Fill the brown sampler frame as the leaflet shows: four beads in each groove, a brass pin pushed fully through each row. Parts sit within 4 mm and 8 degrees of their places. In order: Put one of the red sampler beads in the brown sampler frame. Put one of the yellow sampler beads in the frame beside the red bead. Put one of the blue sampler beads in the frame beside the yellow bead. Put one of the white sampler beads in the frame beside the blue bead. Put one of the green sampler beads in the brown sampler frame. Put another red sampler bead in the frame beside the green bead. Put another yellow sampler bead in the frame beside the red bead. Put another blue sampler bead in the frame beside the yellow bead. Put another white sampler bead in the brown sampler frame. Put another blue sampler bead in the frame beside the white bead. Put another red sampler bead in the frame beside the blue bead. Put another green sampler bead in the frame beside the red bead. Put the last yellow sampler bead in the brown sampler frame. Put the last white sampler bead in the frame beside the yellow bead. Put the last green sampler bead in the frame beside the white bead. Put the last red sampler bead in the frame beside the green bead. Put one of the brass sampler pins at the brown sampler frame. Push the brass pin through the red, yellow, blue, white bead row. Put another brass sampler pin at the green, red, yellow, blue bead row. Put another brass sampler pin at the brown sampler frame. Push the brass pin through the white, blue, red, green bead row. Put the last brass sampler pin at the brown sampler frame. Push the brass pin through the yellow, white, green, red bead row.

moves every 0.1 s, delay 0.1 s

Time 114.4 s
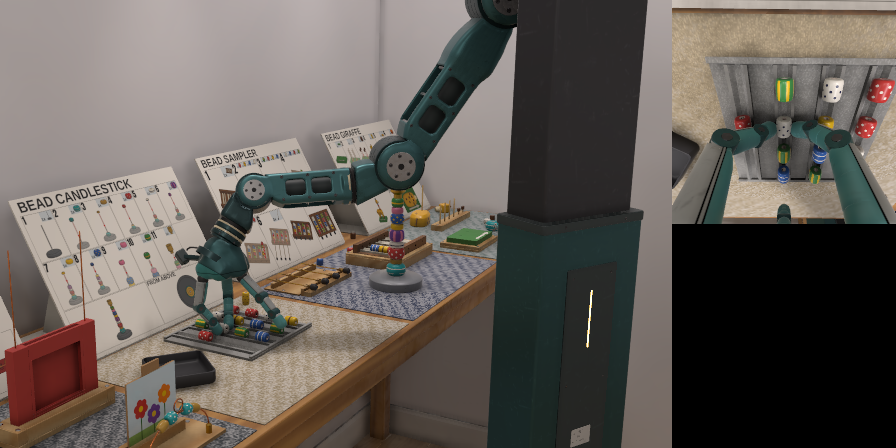C513 R454636621506600496585497552084t500481653i515509653m400558634e530564641

hold
Rt500504498
hold
R500498499
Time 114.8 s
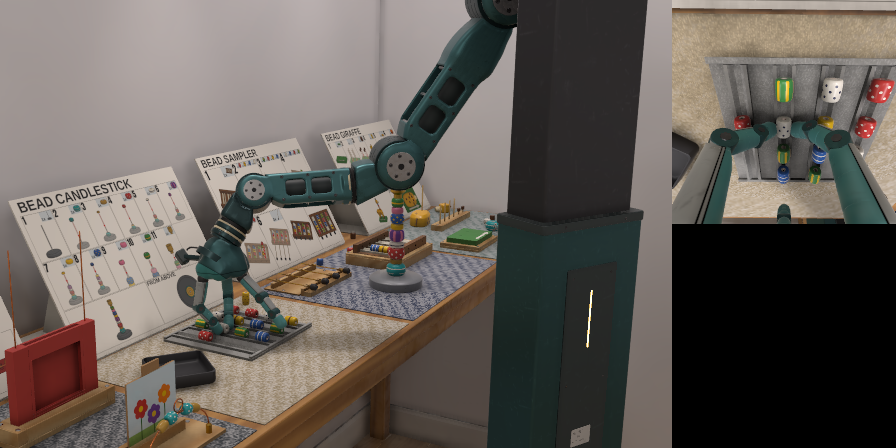C513 R454636621506600496585497552084t500482652i515509653m400558634e530564641

R500489499
R501478502
R504470511
R508468522
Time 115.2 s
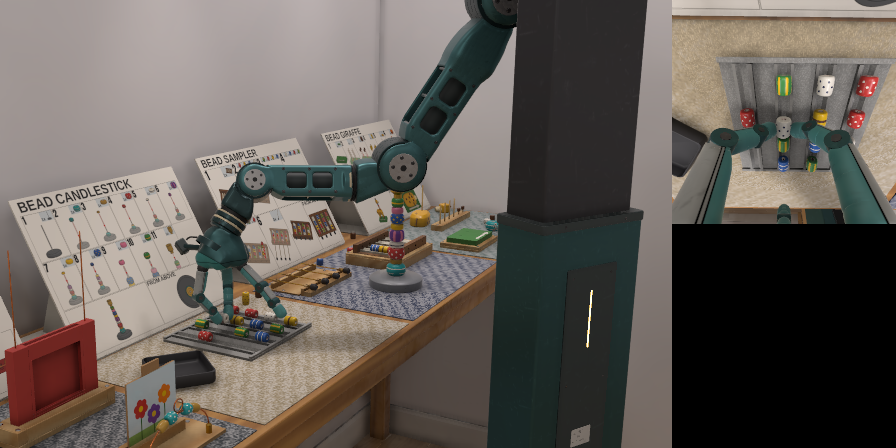C513 R454629622506600496585497552084t500482652i514508653m400558634e531565641

R513476535
R517486547
R519491552
R519492552
